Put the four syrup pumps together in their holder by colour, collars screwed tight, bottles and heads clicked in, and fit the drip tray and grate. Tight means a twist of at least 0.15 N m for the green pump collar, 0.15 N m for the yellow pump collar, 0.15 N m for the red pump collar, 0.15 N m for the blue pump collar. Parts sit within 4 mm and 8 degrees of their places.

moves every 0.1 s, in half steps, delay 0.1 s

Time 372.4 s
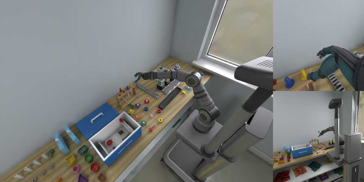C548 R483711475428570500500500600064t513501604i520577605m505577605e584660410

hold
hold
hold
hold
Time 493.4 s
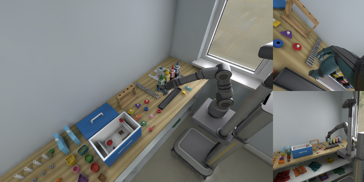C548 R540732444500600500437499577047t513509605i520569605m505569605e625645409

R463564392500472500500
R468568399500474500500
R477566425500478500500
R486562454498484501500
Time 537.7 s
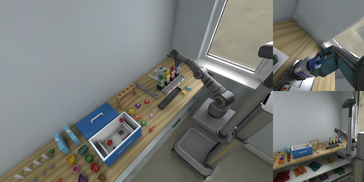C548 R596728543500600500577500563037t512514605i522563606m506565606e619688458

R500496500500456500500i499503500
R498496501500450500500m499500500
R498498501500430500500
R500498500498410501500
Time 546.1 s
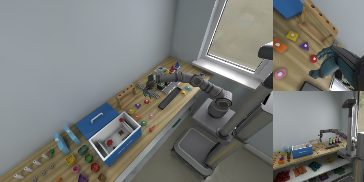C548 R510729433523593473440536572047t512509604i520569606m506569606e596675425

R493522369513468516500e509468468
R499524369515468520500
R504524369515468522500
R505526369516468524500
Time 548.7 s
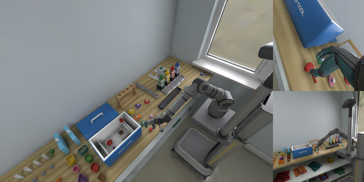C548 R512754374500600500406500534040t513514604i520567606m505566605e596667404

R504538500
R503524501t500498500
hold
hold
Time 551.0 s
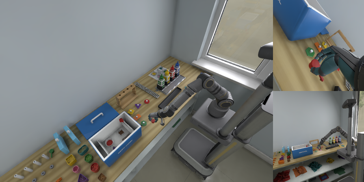C548 R519747390499600500414499551025t513519604i520557605m505558605e603660407

R552462619499534498500
R552464619500534500500
R552466619500534500500
R553466621502534499500
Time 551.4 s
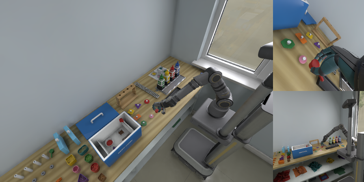C548 R528741410499600499427500568025t513519604i520557605m505558605e613652411

R553466621501532497500
R553464621501532497500
R552464619500532500500
R552466619500534500500
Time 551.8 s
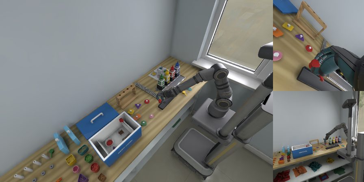C548 R538734431500600500442500581025t513519604i520557605m505558605e622647413

R552466619500534500500
R552466619500534500500
R552464619500532500500
R552464619500532500500
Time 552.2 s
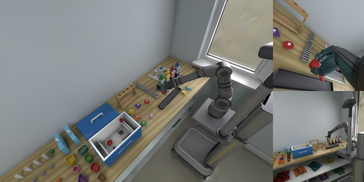C548 R547729452499600500460500591025t513519604i520557605m505558605e628645414

R552464619500532500500e514500524
R552466619502534499500
R552466619502534499500
R552466619502532499500
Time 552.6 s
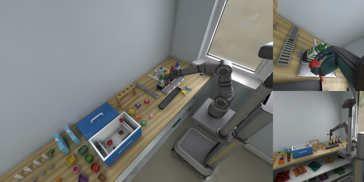C548 R556722473499600500479500598025t513519604i520557605m505558605e631644418

R552466619500532500500
R552466619500532500500
R552466619500534500500
R552466619500534500500
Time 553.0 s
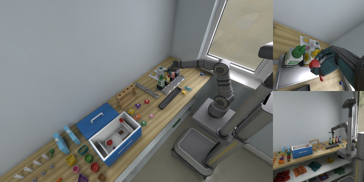C548 R565716494499600500498500600025t513519604i520557605m505558605e630646423

R552466619502532499500
R551468617502532499500
R550470614502530499500
R544476599500528500500
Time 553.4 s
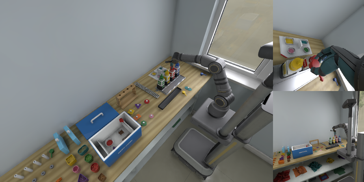C548 R574710515500600500518500598025t513519604i520557605m505558605e628651432

R533484577500522500500t502513497
R521490548
hold
hold
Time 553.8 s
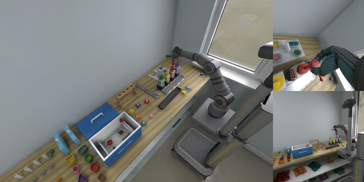C548 R580708527500600500530500595025t513519604i520557605m505557605e625658441

hold
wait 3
R499500498
hold
hold
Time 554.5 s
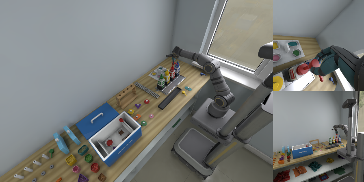C548 R580708527500600500530500595025t513519604i520557605m505557605e625658441

hold
R501512502501502502500
R498522501503502503500
R498528501
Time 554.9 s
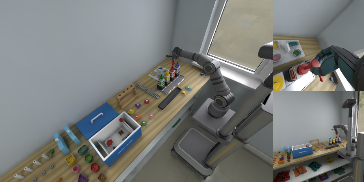C548 R580709527499600500531500595025t513519604i520557605m505557605e625658441

R500526500
R503518501
hold
hold
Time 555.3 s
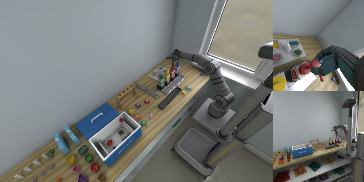C548 R580713527499600502531499595025t513519604i520557605m505557605e625658440

hold
R501512502t502521493i498488496m500491497
R501520502t503529489i498484495m499487495
R501528502t503530489
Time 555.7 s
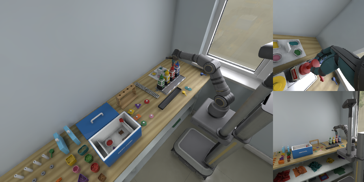C548 R580713527498600502531499595025t513520604i520557605m506557605e625658440

R499530503
R501528502i497484495
R499524503
R501508502
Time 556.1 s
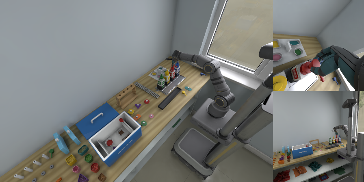C548 R580715527498600502531498595024t513520604i520556605m505556604e624658441

R501502502
R501500502
hold
R501502502
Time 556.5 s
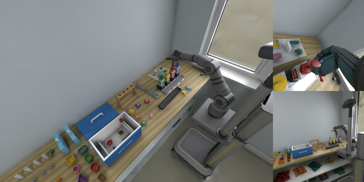C548 R580715527498600502531499595026t513518604i520557606m505557605e624658440

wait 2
R501504502t501516496i499492498m500493498
Rt500501500i500500501m500499500
Rt500499500i500501500m500501500
R501498502t500499500i500502500m500502500
R505476502500498500500t500499500m500502500
R517454504500496500500t500498500i500503500m500503500
R554464511500492500500t500493500i500507500m500507500
R590496515498490501500t500495500i500507500
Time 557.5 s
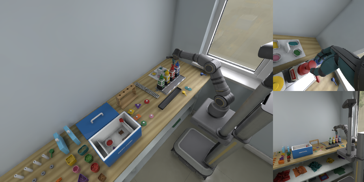C548 R581710528499600502530499596031t513516604i520560606m505560605e625657440

R614526521497488499500e562468488
R620540521499488498500e561474491
R620548521500488500500m501501501
R620550519500488500500
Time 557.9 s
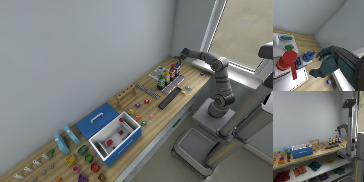C548 R601715531499600501523499597041t513512604i520566606m505566605e635652438

R620552521500488500500t500501500m501500500
R619554521499488498500
R619554521499490498500
R619554521500490500500
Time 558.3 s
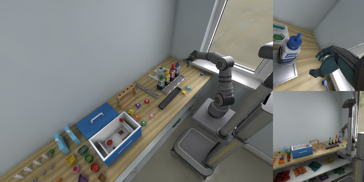C548 R622724534499600501515500599041t513512604i520566606m506566605e643650438

R618554520500490500500
R618554520500488500500
R616554520499488498500
R617554522499488498500
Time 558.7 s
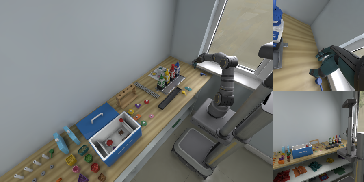C548 R643734538499600500508500600041t513513604i520566606m506566605e652652441

R614554521500488500500
R611552518500490500500
R595548516500492500500
R572540512500494500500
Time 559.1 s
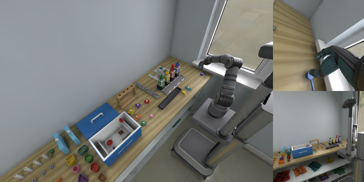C548 R663743541500600500502500600041t513513604i520566606m506566605e665658446

R542526507
R519512503
hold
hold
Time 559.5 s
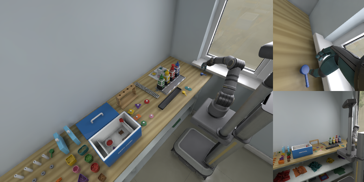C548 R670748542499600500500500600041t513513604i520566606m506566605e672663448

hold
R494518491501500497500
R491536482
R491548482
R495546487
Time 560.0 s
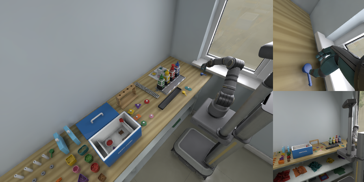C548 R670752541500600500500500600041t513513604i520566606m506566605e671663448

R498542494
R499538496
R497526499
hold
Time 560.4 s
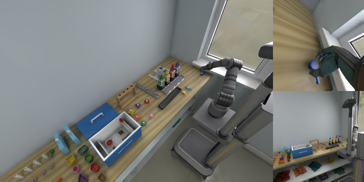C548 R669759540500600500500500600041t513513604i520566606m506566605e671665450

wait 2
Rt500503500i500496500m500497500
Rt500505500i500494500m500495500
hold
Rt500505500i500494500m500495500
